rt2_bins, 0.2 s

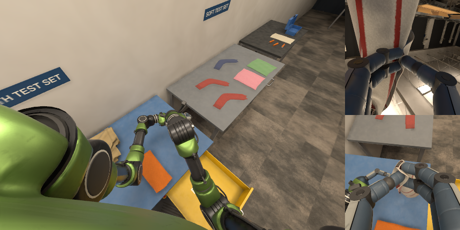R 480 99 1272, 70 -18 -69, -24 -97 1, 0, tips 0 -5 142, 12 7 145, -12 4 143. L 543 141 1074, 7 -99 -9, 100 7 0, 0, tips 0 6 142, 12 -8 144, -12 -8 144. Base. Head 20 55. Camera 101 26 1823, 54 20 -82, 34 -94 0

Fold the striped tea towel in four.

0 128 128 128 128 128 128 255 128 128 128 128 128 128 128 128 128 128 128 128 128 128 128 252 128 129 129 128 128 128 128 127 128 128 128 128 128 128
